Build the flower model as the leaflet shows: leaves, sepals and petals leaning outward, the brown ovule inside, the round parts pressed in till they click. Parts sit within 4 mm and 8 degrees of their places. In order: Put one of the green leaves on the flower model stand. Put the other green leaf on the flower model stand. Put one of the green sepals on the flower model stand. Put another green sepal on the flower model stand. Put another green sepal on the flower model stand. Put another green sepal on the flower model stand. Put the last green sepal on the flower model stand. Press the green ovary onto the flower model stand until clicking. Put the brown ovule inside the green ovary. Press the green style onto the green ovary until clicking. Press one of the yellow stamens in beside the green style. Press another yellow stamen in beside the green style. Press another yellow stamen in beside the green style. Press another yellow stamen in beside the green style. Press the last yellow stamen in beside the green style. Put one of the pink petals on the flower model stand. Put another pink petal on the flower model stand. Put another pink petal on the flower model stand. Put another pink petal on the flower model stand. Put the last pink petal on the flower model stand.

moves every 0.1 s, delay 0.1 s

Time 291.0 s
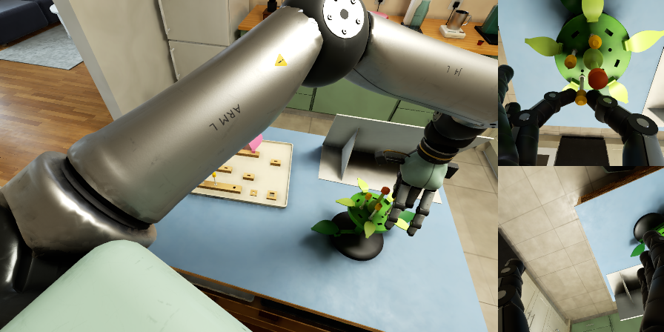C548 R633560263499600500416499555126t500425645i523574647m500574647r477574647e601483193 L588621332498600498532502595008t500514644i523422645m500488646r477422645e517526318 E534548

L495500501
hold
hold
hold
L498501499
L497502499
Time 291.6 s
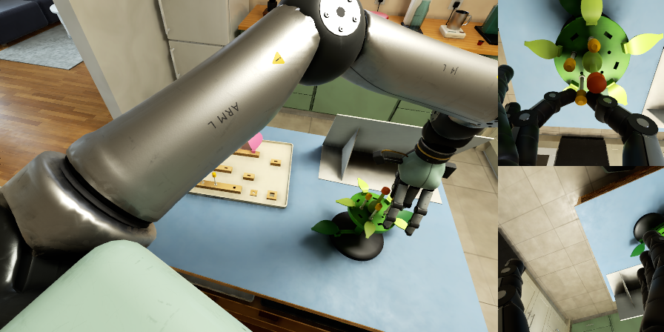C548 R633560263499600500416500555126t500425645i523574647m500574647r477574647e601483193 L587621333498600498532502595008t500514644i523422645m500488646r477422645e516526319 E534548

L497503499
L498502500
L498502500
L498502500
L498502499
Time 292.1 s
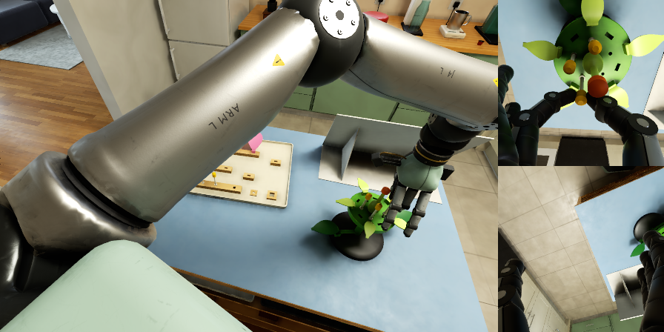C548 R633560263499600500416500555126t500425645i523574647m500574647r477574647e601483193 L587623333498600498532502595008t500514644i523422645m500488646r477422645e516527319 E534548

L498502500
hold
hold
L498499499
hold
hold
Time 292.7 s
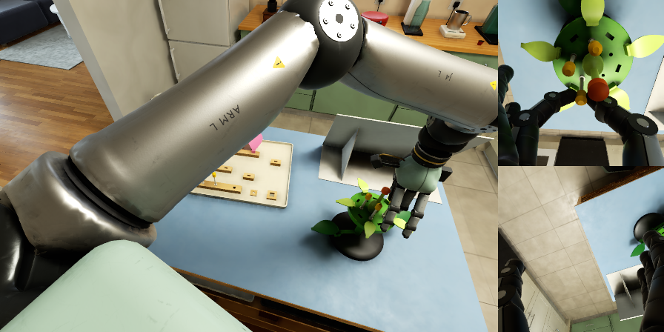C548 R633560263499600500416500555126t500425645i523574647m500574647r477574647e601483193 L587624333498600498532502595008t500514644i523422645m500488646r477422645e516528319 E534548

hold
L498502500t500491497m500514494
L498506500m500515494
L498507499
L498505499t500491496
hold
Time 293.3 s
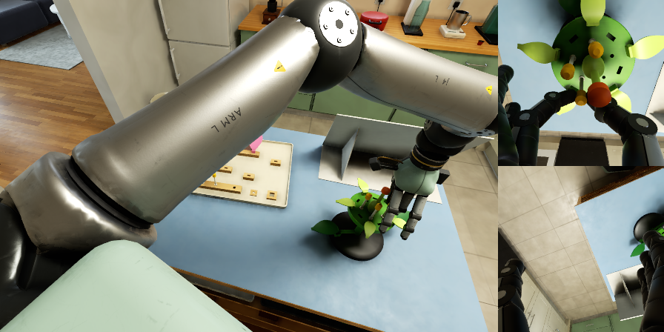C548 R633560263499600500416500555126t500425645i523574647m500574647r477574647e601483193 L587626333498600498532502595007t500514644i523422645m500488646r477422645e516529320 E534548

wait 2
L498500500t500492498m500513495
L497497499t500495498m500509496r500501500
L497495499t500496499i500499500m500507497r500500499
L498494500t500497499i500497499m500505498r500496498
Lt500498499i500494497m500504498r500493497
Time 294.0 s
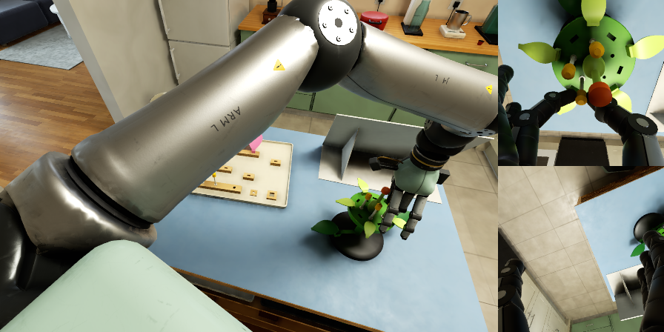C548 R633560263499600500416499555126t500425645i523574647m500574647r477574647e601483193 L587626332498600498532502595008t500514645i523422645m500488646r477423645e516529320 E534548

Li500492496m500503499r500491496
Li500491495r500491495
Lt500498499i500491495m500503499r500492495
Lt500499500i500495497m500502500r500495497
Li500502501m500501500r500501501
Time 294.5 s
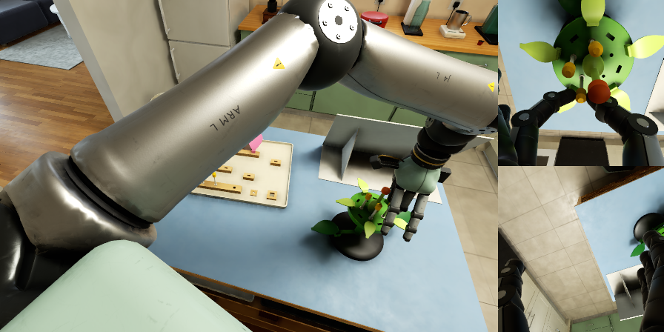C548 R633560263499600500416500555126t500425645i523574647m500574647r477574647e601483193 L587625333498600498532502595010t500515645i523411639m500487647r477411639e516528319 E534548

Lt500501500i500506503m500500499r500505503
Li500505503
Lt500501500m500499500
Lt500502500m500499500
Lt500504500m500497500
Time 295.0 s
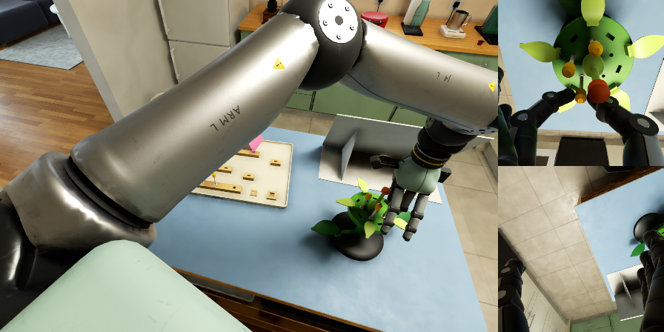C548 R633560263499600500416500555126t500425645i523574647m500574647r477574647e601483193 L587625333498600498532502595012t500516645i523414641m500486647r477414641e516528319 E534548

Lt500505500i500495497m500495500r500495497
L498499499i500489493r500489493
Li500487491r500488491
L498496499i500489492r500490492
L498484500i500493494r500493495
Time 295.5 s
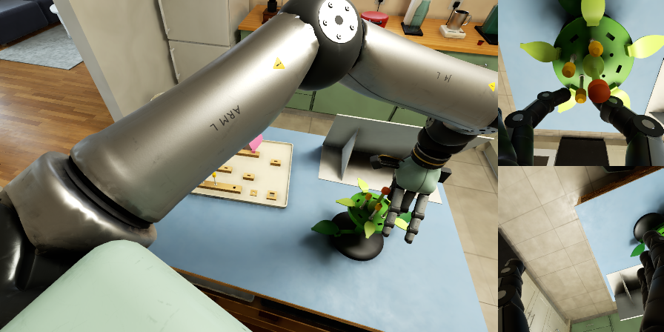C548 R633560263499600500416500555126t500425645i523574647m500574647r477574647e601483193 L587625332498600498532502595022t500521645i523403634m500481647r477404634e516528319 E534548

L495470501
L481462507500503499500i500499499r500498498
L465463514500506500500
L449479521500509500500i500497498r500497498
L439500524500511500500i500496496
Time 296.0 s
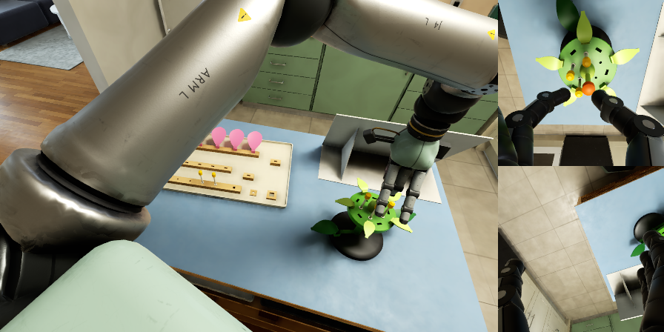C548 R633560263499600500416499555126t500425645i523574647m500574647r477574647e601483193 L577609337499600499537502593022t500521645i523400632m500481647r477400632e507517323 E534548

L436513526499512500500i500498498r500498498
L437518526499512500500r500499499e452497525
L439520525500511500500e452505524
L438520524500511500500e448516527
L439520524500511500500e448521524
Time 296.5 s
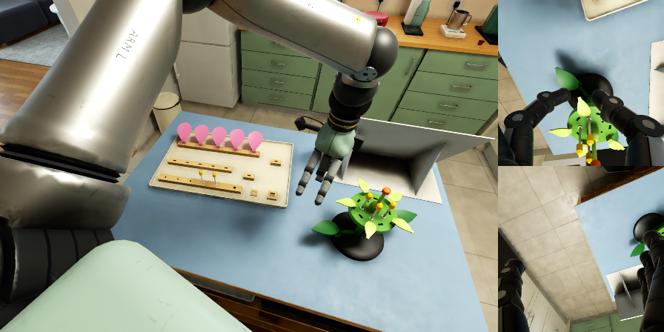C548 R633560263499600500416499555126t500425645i523574647m500574647r477574647e601483193 L544617351499600499557501582022t500521645i523398629m500481647r477398629e479513339 E534548

L438520525500511500500e448523519
L438521525500511500500e447525515
L438521525500511500500e447524510
L438520524501511500500e451520504
L439520524501512500500e452523501
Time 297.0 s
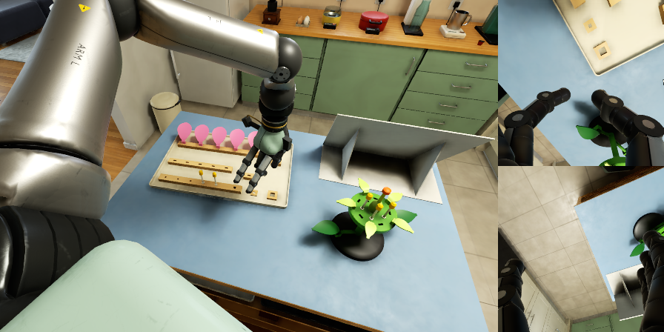C548 R633559263499600500416500555126t500425645i523574647m500574647r477574647e601483193 L511628365500600499573501569022t500521645i523398629m500481647r477398629e449526348 E534548

L439520524500512500500
L439521525500511500500e456522494
L441520525501511500500e460522492
L441521524500511500500e464524491
L445520521500510500500e471521491
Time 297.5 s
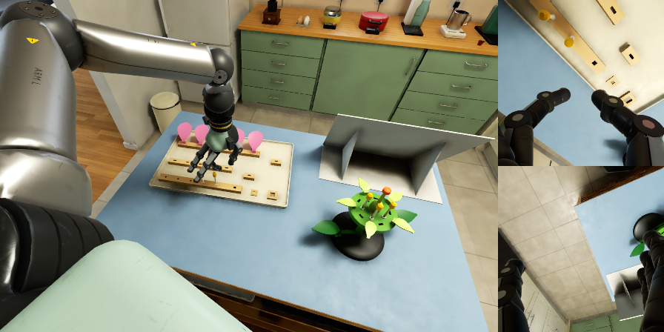C548 R634559263499600500416500555126t500425645i523574647m500574647r477574647e602483193 L479640380500600500586500551022t500521645i523398629m500481647r477398629e423538346 E534548

L453519518501509500500e479515492
L466518513501506500500e487514495
L479515508501504500500e494514498
L490509503e499508500
L497502500e502502501
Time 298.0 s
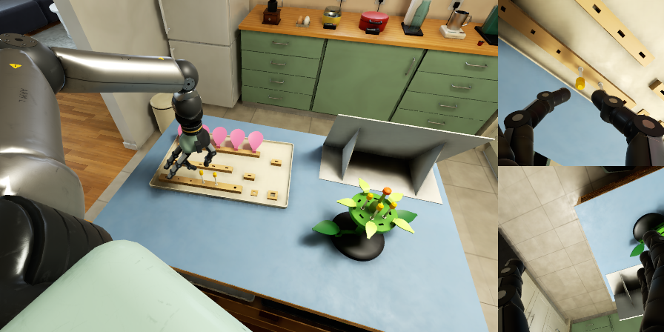C548 R634559263499600500416500555126t500425645i523574647m500574647r477574647e602483193 L459650388500600500592500540022t500521645i523398629m500481647r477398629e411547342 E534548

Le502501501
hold
L500499498500500500500
hold
L501505499
L501511499
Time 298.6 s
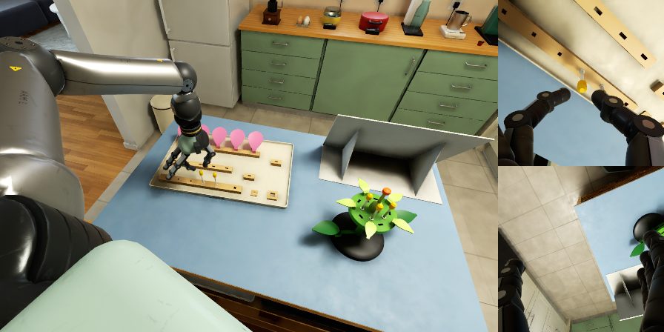C548 R634560263499600500416500555126t500425645i523574647m500574647r477574647e602483193 L459651388500600500592500540022t500521645i523398629m500481647r477398629e410548342 E534548

L500513499
L500512499
L500509499e503508502
L499505499e501507501
Le500504501
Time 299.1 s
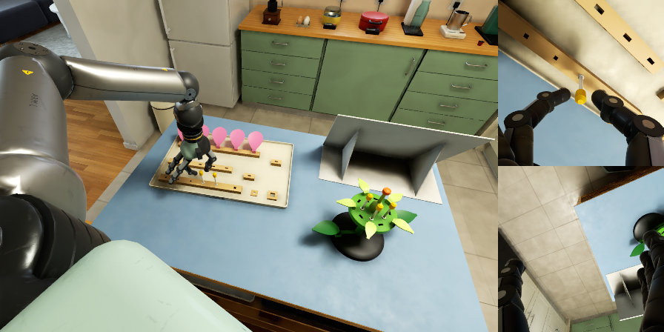C548 R634560263499600500416500555126t500425645i523574647m500574647r477574647e602483193 L459657388500600500592500540022t500521645i523398629m500481647r477398629e412550343 E534548

hold
L500499498
Lt500498500m500502500
Lt500495500m500505500
Lt500495500m500505500
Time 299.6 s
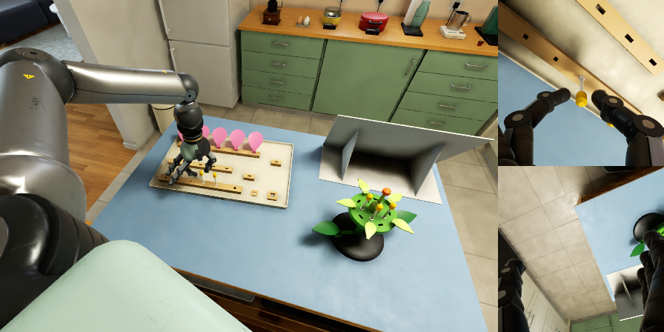C548 R634560263499600500416500555126t500425645i523574647m500574647r477574647e602483193 L459658388500600500592500540022t500521645i523398629m500481647r477398629e412552342 E534548

L500499499t500495500m500505500
Lt500495500m500505500
Lt500497499m500504498r500501501
Lt500494498i500504504m500509496r500505504
Li500506505m500508497r500506505
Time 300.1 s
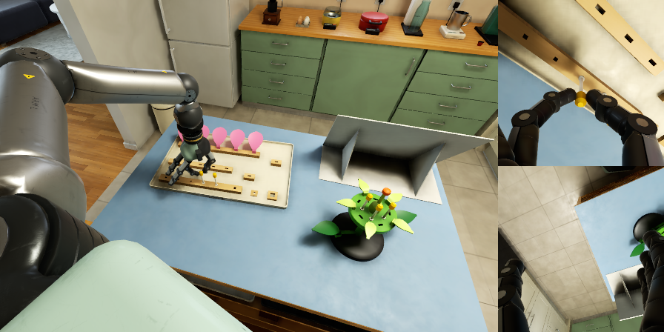C548 R634560263499600500416500555126t500425645i523574647m500574647r477574647e602483193 L459658388500600500592500540009t500515645i523398629m500487647r477398629e412552342 E534548

Lt500497499i500506505m500505499r500506505
L500495499t500497499i500506505r500506505
L500490499i500506505m500506498r500506505
L500485498t500496499r500506504
L501484499i500501501m500507497r500503502
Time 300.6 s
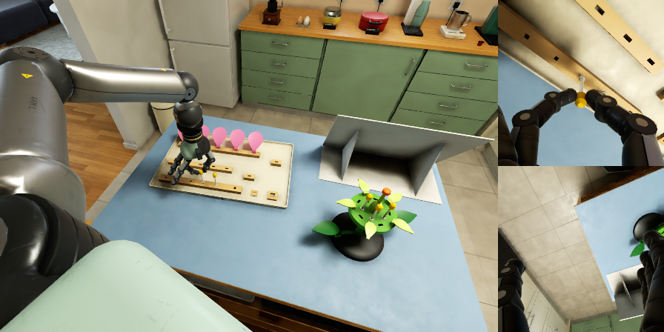C548 R634560263499600500416500555126t500425645i523574647m500574647r477574647e602483193 L459657388500600500592500540008t500514645i523406636m500488646r477406636e411551342 E534548

L500489499t500495498
Lr500502501
Li500501500r500503502
L500499499m500508497r500503502
Lr500503502
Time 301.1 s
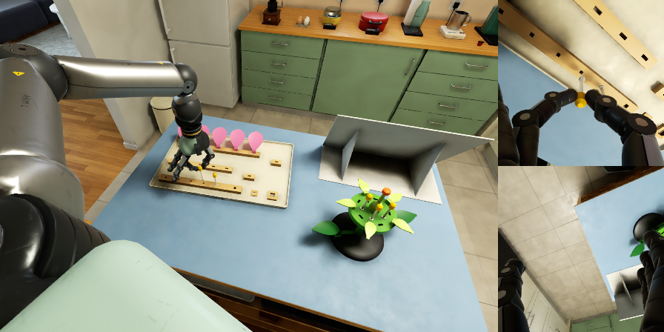C548 R634560263499600500416500555126t500425645i523574647m500574647r477574647e602483193 L459652388500600500592500540007t500513645i523408638m500488646r477411640e410550342 E534548

Lt500495498i500498499
L501498498
L502498497i500497498r500502501
Lm500509497
Lt500494498i500499499r500502501
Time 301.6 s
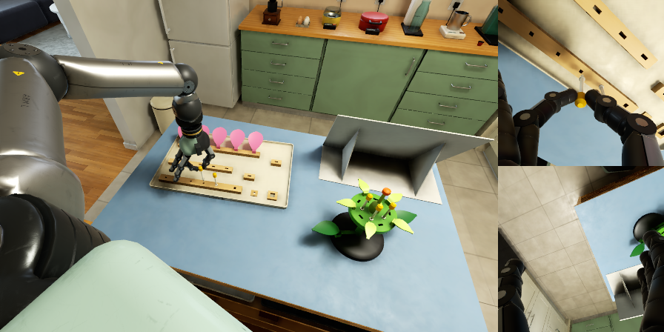C548 R634560263499600500416500555126t500425645i523574647m500574647r477574647e602483193 L460652388500600500592500540007t500513645i523411640m500489646r477414642e410550342 E534548

Lr500502501
L500499499i500499500r500503501
L500496499m500510496r500503501
L502484498r500503501
L505470497500501500500i500501500r500504502
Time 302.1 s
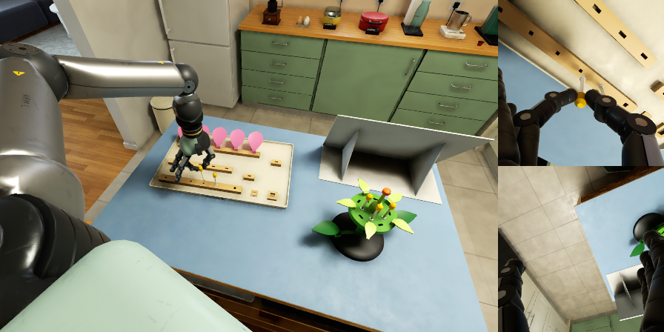C548 R634560263499600500416500555126t500425645i523574647m500574647r477574647e602483193 L460652388500600500592500540007t500513645i523412641m500489646r477418643e410550342 E534548

L514457494500502500500i500503502
L525451491500504500500t500493497i500504502m500511495e512479504
L538454487500507501500e523471508
L547460484499508501500e532467510
L554468481499509501500i500503502m500511496e540471512
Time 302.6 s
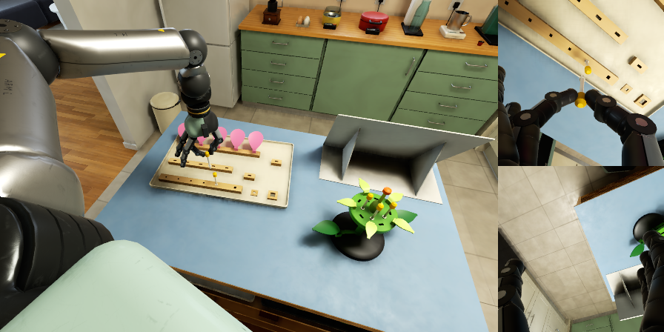C548 R634559263499600500416500555126t500425645i523574647m500574647r477574647e602483193 L470630384500600500594500534006t500513644i523416642m500489646r477422645e414540342 E534548

L557477480499510501500e545474511
L560482478499510501500e550475509
L560486478500510500500i500500499e552480507
L559489479500510500500e552487505
L560492478500511500500i500500499e556491503
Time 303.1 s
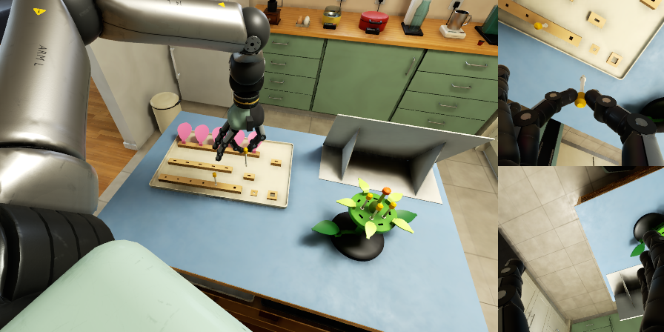C548 R633560263499600500416500555126t500425645i523574647m500574647r477574647e601483193 L501618373498600500599502517006t500513644i523419644m500489646r477422645e437526347 E534548

L562494478499511500500i500504502e560487497
L561496478499510500500e562486492
L560497479500510500500e560494490
L560498478500511500500
L561500478500511500500
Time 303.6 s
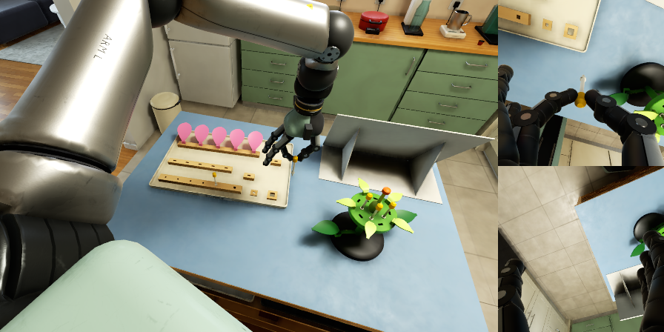C548 R633560263499600500416500555126t500425645i523574647m500574647r477574647e601483193 L534615362496600499600504497006t500513644i523422645m500489646r477422645e468520345 E534548

L560501479500510500500
L559502479500510500500
L558502479501510499500
L552504480501510499500
L542505484500508500500
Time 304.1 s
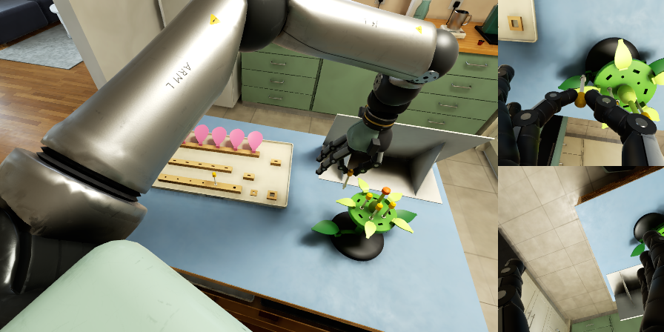C548 R633560263499600500416500555126t500425645i523574647m500574647r477574647e601483193 L568616350495600500597505477006t500513644i523422645m500489646r477422645e501524332 E534548

L528509490500505500500
L515511495501503499500
L504508498
hold
hold
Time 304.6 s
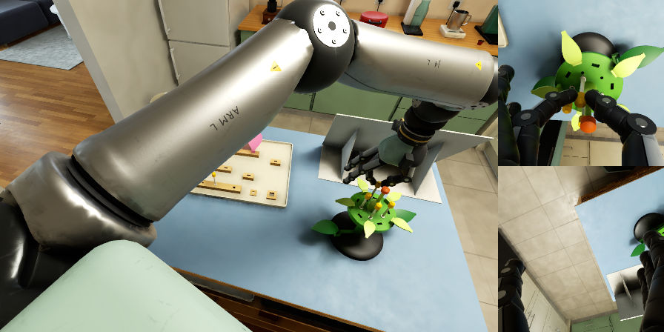C548 R633560263499600500416499555126t500425645i523574647m500574647r477574647e600483193 L582621346495600501595505468006t500513644i523422645m500489646r477422645e515530321 E534548

hold
hold
hold
L497499500
hold
